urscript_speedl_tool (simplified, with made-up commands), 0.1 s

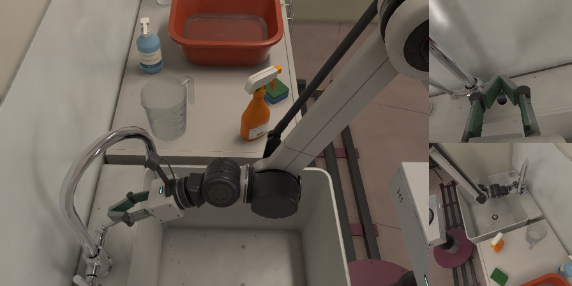R -211 766 411, -91 40 -6, 1 16 99, 0. Camera 1734, 0 79 62, 100 0 0

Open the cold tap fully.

speedl(in_tool([-0.099, 0.002, 0.015, 0.08, -0.27, -0.41]), a=5)
rq_move(255)
